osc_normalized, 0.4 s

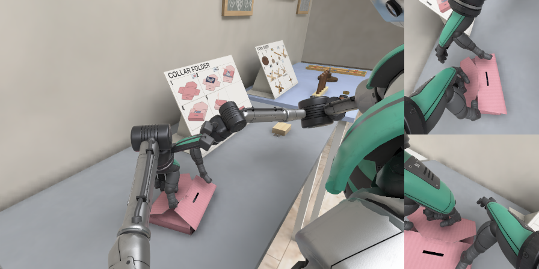R 510 23 869, 2 29 -96, 99 10 5, 96, tips 15 -37 107, 21 130 107, 4 131 108, -13 131 105, -30 124 85. L 458 110 866, -20 10 -98, -62 76 20, 29, tips 16 -16 107, 16 -77 107, 6 -43 74, -10 -40 66, -21 -39 59. Base. Camera 134 456 1289, 51 -73 -46, -81 -58 1

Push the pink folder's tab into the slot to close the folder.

[-0.170, -0.033, -0.102, -0.168, 0.036, 0.170, -1.00, 0.000, 0.000, 0.000, 0.000, 0.000, 0.000, 0.000, 0.000, 0.000, 0.000, 0.000, 0.000, 0.000, 0.000, 0.000, 0.000, 0.000, 0.000, 0.000, 0.000, 0.000, 0.38, 0.000, 0.000, 0.000, 0.000, 0.000, 0.000, 0.000, 0.000, 0.000, 0.000, 0.000, 0.000, 0.000, 0.000, 0.000, 0.000, 0.000, 0.000]
